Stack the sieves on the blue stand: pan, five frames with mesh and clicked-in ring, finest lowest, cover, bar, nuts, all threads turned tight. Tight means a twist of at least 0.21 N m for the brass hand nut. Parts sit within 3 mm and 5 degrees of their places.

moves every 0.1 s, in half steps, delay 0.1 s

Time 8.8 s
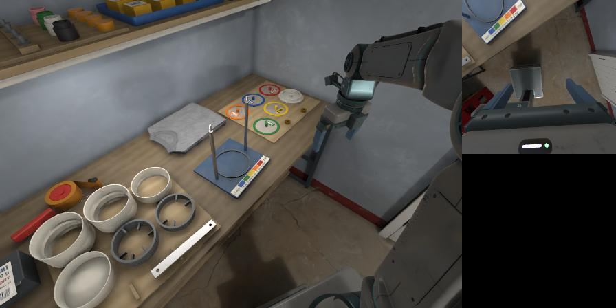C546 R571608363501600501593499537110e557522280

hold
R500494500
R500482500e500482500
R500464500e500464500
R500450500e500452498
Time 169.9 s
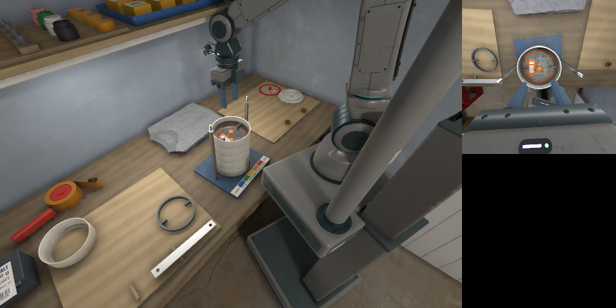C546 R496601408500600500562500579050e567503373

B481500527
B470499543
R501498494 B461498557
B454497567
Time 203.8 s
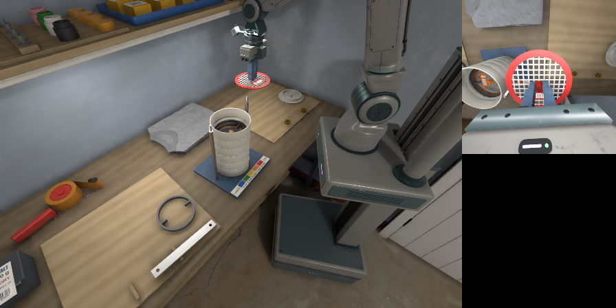C546 R518601451499600500561500579015e584505406

R440464407
R443470405
R443480403
R449496400
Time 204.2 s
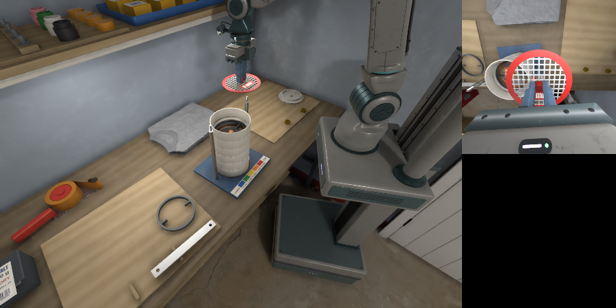C546 R506594432500600501562499579015e583505401

R457516401
R471544415
R485566435e471512476
R493574461
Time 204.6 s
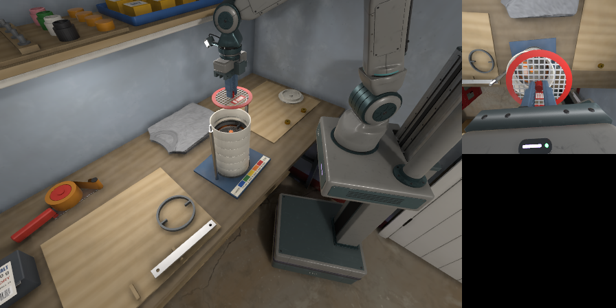C546 R498599413500600500561500579015e578507397

R499570480
R501554494
R502538498
R500518500
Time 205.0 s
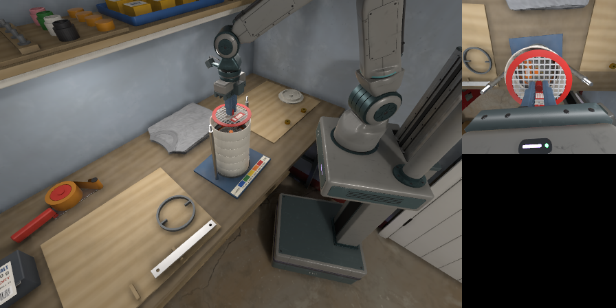C546 R497612409500600500561500579015e573509394

hold
hold
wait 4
R496500497
R493500493
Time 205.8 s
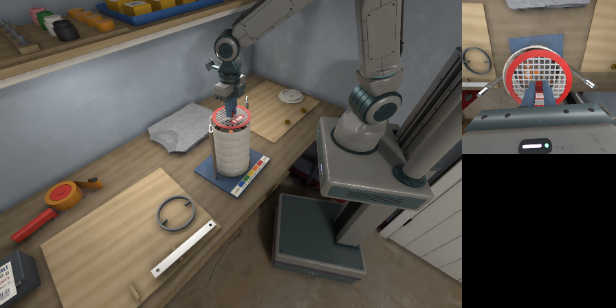C546 R497613409500600500561500579015e572510394

R493502493
R496506497
R500510500
R500512500
